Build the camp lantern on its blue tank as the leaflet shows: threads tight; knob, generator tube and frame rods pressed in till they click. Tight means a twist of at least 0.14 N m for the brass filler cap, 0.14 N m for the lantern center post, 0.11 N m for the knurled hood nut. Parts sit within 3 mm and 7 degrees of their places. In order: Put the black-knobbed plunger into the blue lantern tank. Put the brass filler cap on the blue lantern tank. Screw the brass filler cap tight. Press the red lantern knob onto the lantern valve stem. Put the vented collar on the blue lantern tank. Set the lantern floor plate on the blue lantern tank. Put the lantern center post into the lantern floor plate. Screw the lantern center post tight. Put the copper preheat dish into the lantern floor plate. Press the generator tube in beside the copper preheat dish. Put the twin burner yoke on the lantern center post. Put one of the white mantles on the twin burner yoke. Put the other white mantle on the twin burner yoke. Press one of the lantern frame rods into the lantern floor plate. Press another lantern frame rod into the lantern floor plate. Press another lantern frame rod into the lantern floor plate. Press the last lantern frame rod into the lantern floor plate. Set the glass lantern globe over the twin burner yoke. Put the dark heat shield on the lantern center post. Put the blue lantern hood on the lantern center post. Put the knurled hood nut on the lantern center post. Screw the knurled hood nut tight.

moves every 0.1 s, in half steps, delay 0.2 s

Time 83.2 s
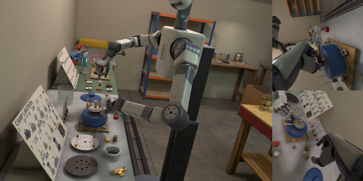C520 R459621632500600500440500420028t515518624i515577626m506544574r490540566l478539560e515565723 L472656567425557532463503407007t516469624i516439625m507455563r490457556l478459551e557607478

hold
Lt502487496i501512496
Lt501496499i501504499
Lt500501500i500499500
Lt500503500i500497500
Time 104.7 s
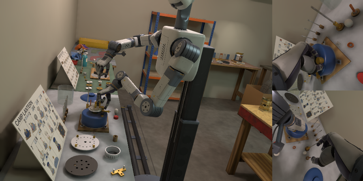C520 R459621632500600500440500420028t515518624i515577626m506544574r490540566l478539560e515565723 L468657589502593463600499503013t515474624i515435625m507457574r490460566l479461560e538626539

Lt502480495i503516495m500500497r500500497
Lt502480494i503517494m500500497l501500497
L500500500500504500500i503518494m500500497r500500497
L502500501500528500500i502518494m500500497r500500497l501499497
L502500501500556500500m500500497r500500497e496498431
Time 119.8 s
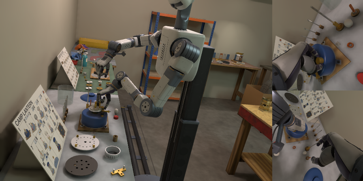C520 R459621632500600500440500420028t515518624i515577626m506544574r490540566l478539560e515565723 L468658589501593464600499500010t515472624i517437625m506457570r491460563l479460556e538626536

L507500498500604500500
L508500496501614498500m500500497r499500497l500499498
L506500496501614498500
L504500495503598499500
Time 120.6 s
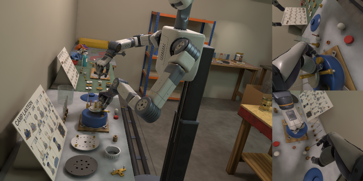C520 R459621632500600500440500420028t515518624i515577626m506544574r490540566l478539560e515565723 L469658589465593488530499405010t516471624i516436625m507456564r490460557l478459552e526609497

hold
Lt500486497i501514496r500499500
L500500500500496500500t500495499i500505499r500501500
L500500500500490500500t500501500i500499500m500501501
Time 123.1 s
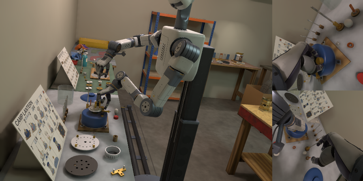C520 R459621632500600500440500420028t515518624i515577626m506544574r490540566l478539560e515565723 L468658589502593464600499503011t515473624i515436625m507457574r490460566l479461559e538626539

L502500501500528500500t502481494m500500497r500500497
L504500499500556500500m500500497r500500497l501499497
L504500499500586500500m500500497e493488394
L505500497500604500500i503518494m500500497r500500497l500500498
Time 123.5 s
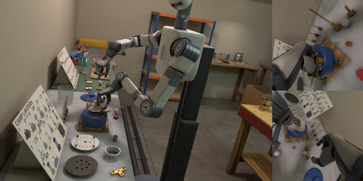C520 R459621632500600500440500420028t515518624i515577626m506544574r490540566l478539560e515565723 L469658589495593464599499483010t515471624i516436625m507457569r491460562l479461556e538626532

L506500496500614500500m500500497l500500498
L506502496501614498500m500500497r499500497l500500498
L504500495503598499500e449430394
L504500495503574499500m500499498r500499498l500499498
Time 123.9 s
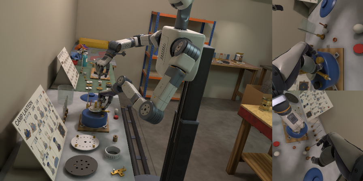C520 R459621632500600500440500420028t515518624i515577626m506544574r490540566l478539560e515565723 L469658589470593477558498419010t516471624i516436625m507457566r491460559l479460553e533618506

L501500496503544499500
hold
Lm500499499r499498499l500499499
hold
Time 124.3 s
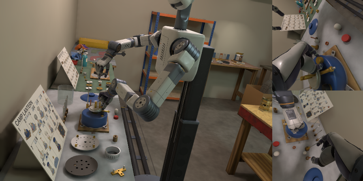C520 R459621632500600500440500420028t515518624i515577626m506544574r490540566l478539560e515565723 L469658589464593490527499404010t516471624i516436625m507456564r491459557l479459551e526609496

Lt500487496i501514495r500499500
L500500500500496500500t500495499i500505499r501501500
L499500502500490500500t500501500i500499500m500501501l500501501
L499500504500468500500t500503500i501497500r500501500
L499500504498444499500i501497500
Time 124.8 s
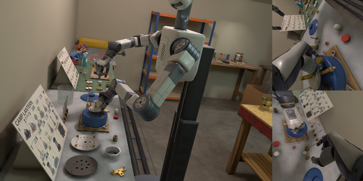C520 R459621632500600500440500420028t515518624i515577626m506544574r490540566l478539560e515565723 L469658589465593489529499404012t516472624i515435625m507455563r491459556l478458551e527610497

L498502506498418499500
L494500506500398500500
L494500506500386500500t500501500m500500502r500501502l501500501e536554632
L492498504499386502500i499499500m500501505r500502503l501501504e519534637
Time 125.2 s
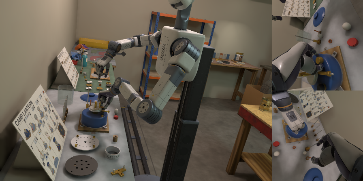C520 R459621632500600500440500420028t515518624i515577626m506544574r490540566l478539560e515565723 L469658589474593475567499426015t516474624i516432625m507456564r491459557l478459551e535621512

L493498502497404501500t500501500r500501502
L496498501497424501500r500500502l500501502
L497498501497456501500m500500503r500500502l500500502
L500500500497484501500t500501500m499500504r499499504
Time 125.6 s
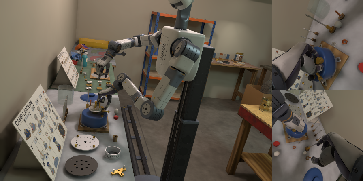C520 R459621632500600500440500420028t515518624i515577626m506544574r490540566l478539560e515565723 L468658589498593464599498490016t516475624i516431625m507457569r491461559l479460555e538626536

Li500499500m499500504r499499504l500500503
Lr500499503
Lt500497501i500504500m500499502r500500503l500501503
Li499504500
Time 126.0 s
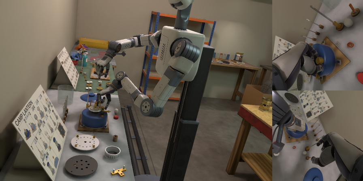C520 R459621632500600500440500420028t515518624i515577626m506544574r490540566l478539560e515565723 L468658589502593463600499503017t515476624i516430625m506457573r490460563l478460557e538626539

Lt499496500i499504500
Lt500495500i500505500
Lt500499500
Lt500499500i500502500
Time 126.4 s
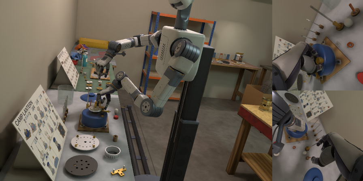C520 R459621632500600500440500420028t515518624i515577626m506544574r490540566l478539560e515565723 L468658589502593463600499502013t515473625i515434625m506456574r490460566l478461560e538626539

Lt500491498i501508498m500500499r500499499l501499499
Lt501483495i502515495m500500497r500500497l501500497
L502500501500504500500t502479493i503519493l501499497
L502500501500526500500m500500497r500500497
L504500501500556500500t502479493i503520493m500500497r500500497l501500497
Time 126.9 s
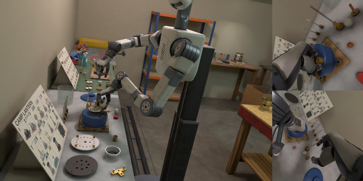C520 R459621632500600500440500420028t515518624i515577626m506544574r490540566l478539560e515565723 L468658589501593463600499502010t515471624i515436625m506456572r490460563l479461557e538626539

L504500499500586500500m500500497l500500498e491488394
L507500498500604500500m500500497r500500497l500500498
L506500496503612499500m500500497r500499497l500500498
L506500496503614499500e457436370
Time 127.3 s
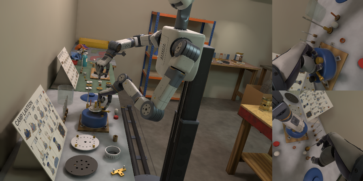C520 R459621632500600500440500420028t515518624i515577626m506544574r490540566l478539560e515565723 L469658589482593467586499449010t515471624i515436625m506456568r490460560l479460555e537624520

L504498495503598499500m500500497r500499498l500499498
L504498495503576499500
L501498496501544498500m500500497r500499498l500499498
hold
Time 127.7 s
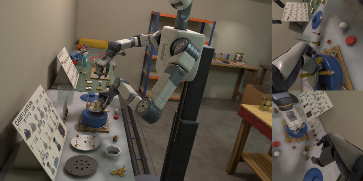C520 R459621632500600500440500420028t515518624i515577626m506544574r490540566l478539560e515565723 L469658589465593487534499406010t516471624i515436625m507456565r490459558l478460552e528611498

hold
Lt500480494m500499499r499498499l500499499
Lt500485496i503516495r499499500l500499500
L500500500500496500500t500495499i501505499m500500501r500500501
